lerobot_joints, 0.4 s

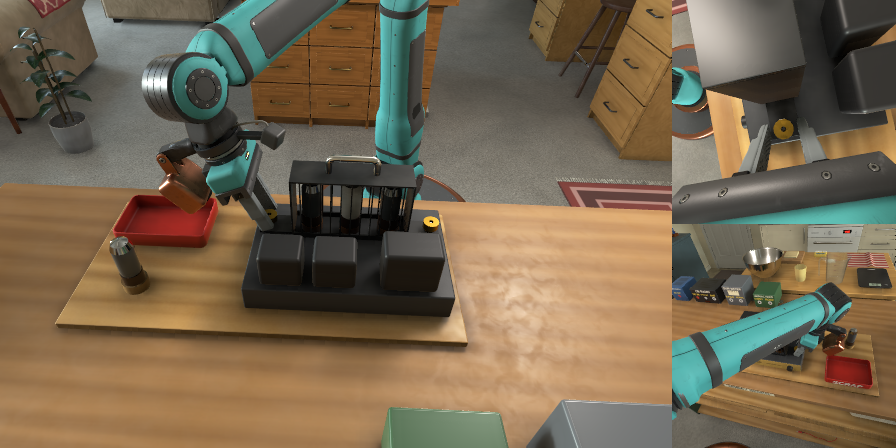R joints 24 3 100 18 90 53, 618 -173 81, -7 38 -92, 98 18 0, 35. Base. Camera 1117 36 547, -72 -14 -68, -21 98 2
{"j1.pos": 24.1, "j2.pos": 3.4, "j3.pos": 99.8, "j4.pos": 18.3, "j5.pos": 90.0, "j6.pos": 53.2, "grip.pos": 32, "forward.pos": 0.0, "left.pos": 0.0, "turn_left.pos": 0.0}

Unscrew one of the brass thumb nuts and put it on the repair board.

{"j1.pos": 25.1, "j2.pos": -4.5, "j3.pos": 108.2, "j4.pos": 22.6, "j5.pos": 69.4, "j6.pos": 103.9, "grip.pos": 32, "forward.pos": 0.0, "left.pos": 0.0, "turn_left.pos": 0.0}
